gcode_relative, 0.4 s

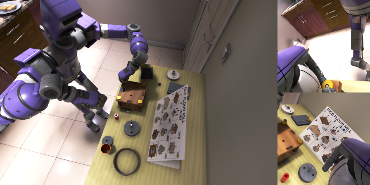R 458 -215 1163, 0 0 -100, 80 61 0, 28, tips 15 17 124, 15 76 125, 6 44 74, -10 40 66. L 410 99 973, -1 0 -100, 59 81 0, 7, tips 24 -32 124, 15 -63 125, 7 -45 62, -11 -43 55. Base. Camera 798 -405 1786, -27 48 -83, 87 50 1

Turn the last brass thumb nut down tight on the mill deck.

T2 G91 G1 X0.0 Y0.0 Z0.0 A0.0 B0.0 C0.0 S10.3
T2 M100 (thumb) 10.2 32.8 14.3
T2 M100 (index) -7.1 -37.0 18.5
